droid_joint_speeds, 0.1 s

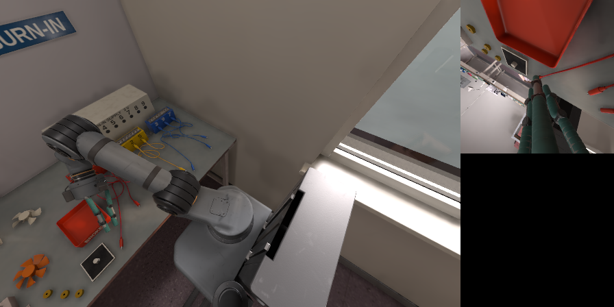R joints -19 5 55 85 4 94 -91, 438 272 59, -63 37 -68, 58 -35 -74, 24. Torso joints 703. Base. Camera -17 110 727, 33 -47 -82, -82 -58 0

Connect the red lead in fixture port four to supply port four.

[0.01, -0.01, 0.08, -0.09, -0.01, 0.02, 0.00, 0.81, 0.000, 0.000, 0.000, 0.00]
